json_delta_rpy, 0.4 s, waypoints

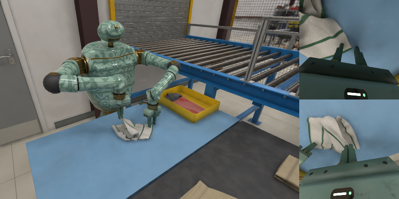R 437 -140 119, -1 -1 -100, -29 -96 1, 2. L 488 53 13, 2 -3 -100, -15 99 -3, 34. Base. Camera 1167 -523 655, -69 56 -46, 62 78 3

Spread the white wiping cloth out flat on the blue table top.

{"right": {"position": {"x": 1.6, "y": 0.1, "z": -1.1}, "rotation": {"roll": 0.0, "pitch": 0.1, "yaw": 0.0}, "grip": 0.05}, "left": {"position": {"x": -0.3, "y": -1.1, "z": -3.5}, "rotation": {"roll": 0.8, "pitch": 0.8, "yaw": 0.0}, "grip": 0.20}, "base": {"forward": -0.1, "left": -0.1, "turn_left": -0.1}}
